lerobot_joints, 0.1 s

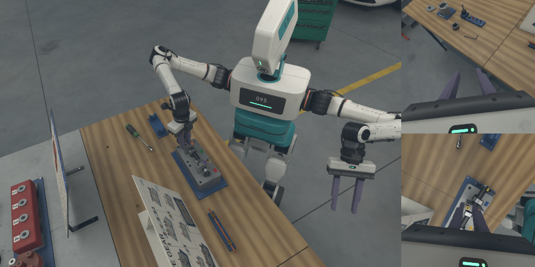R joints 137 50 -125 109 -62 85 154, 412 -252 130, 0 0 -100, -97 26 0, 25. L joints 123 76 -98 118 -102 91 50, 485 399 192, 54 19 -82, 21 -97 -10, 50. Torso joints 313. Base. Camera 1046 186 1025, -59 -33 -73, -44 90 -5
{"right_j1.pos": 137.1, "right_j2.pos": 49.5, "right_j3.pos": -124.8, "right_j4.pos": 109.1, "right_j5.pos": -61.7, "right_j6.pos": 85.1, "right_j7.pos": 154.2, "right_grip.pos": 20, "left_j1.pos": 123.2, "left_j2.pos": 75.6, "left_j3.pos": -97.6, "left_j4.pos": 118.1, "left_j5.pos": -101.8, "left_j6.pos": 90.9, "left_j7.pos": 50.0, "left_grip.pos": 39, "t1.pos": 313.0, "forward.pos": 0.0, "left.pos": 0.0, "turn_left.pos": 0.0}

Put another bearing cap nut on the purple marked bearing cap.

{"right_j1.pos": 138.1, "right_j2.pos": 49.0, "right_j3.pos": -123.6, "right_j4.pos": 107.2, "right_j5.pos": -60.2, "right_j6.pos": 87.4, "right_j7.pos": 152.8, "right_grip.pos": 20, "left_j1.pos": 123.2, "left_j2.pos": 75.6, "left_j3.pos": -97.6, "left_j4.pos": 118.1, "left_j5.pos": -101.8, "left_j6.pos": 90.9, "left_j7.pos": 50.0, "left_grip.pos": 39, "t1.pos": 313.0, "forward.pos": 0.0, "left.pos": 0.0, "turn_left.pos": 0.0}
